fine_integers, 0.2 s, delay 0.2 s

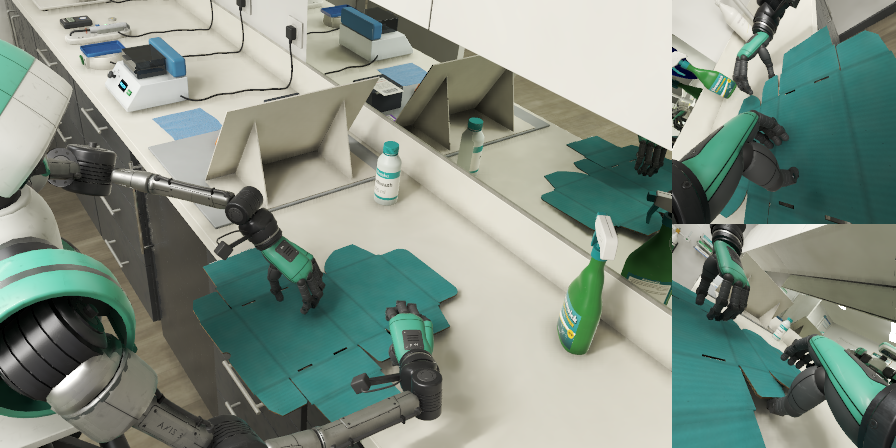R 601 -145 43, 31 57 -76, 36 67 65, 62, tips 15 8 125, 21 85 125, 4 85 125, -12 86 122, -27 88 109. L 489 41 39, 9 4 -100, -49 87 -1, 44, tips 15 -17 124, 21 -76 126, 4 -76 125, -12 -77 122, -28 -79 109. Base. Camera -33 -843 956, 47 67 -58, 84 -54 5
60074,-14480,4298,6909,27098,10023,6247,1454,776,12466,2099,8521,12546,408,8524,12513,-1242,8632,12167,-2736,8845,10944,48900,4094,3872,-7702,29465,244,4421,1453,-1692,12412,2092,-7586,12565,410,-7641,12535,-1239,-7710,12164,-2790,-7926,10899,0,0,0

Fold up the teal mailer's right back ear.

59981,-14433,4370,6898,27097,10023,6190,1553,880,12465,2093,8481,12550,407,8514,12525,-1245,8618,12166,-2788,8950,10916,49359,4286,1032,-7689,29388,572,4413,1450,-1687,12407,2094,-7582,12568,407,-7637,12538,-1241,-7695,12161,-2785,-7914,10900,-2,-17,1
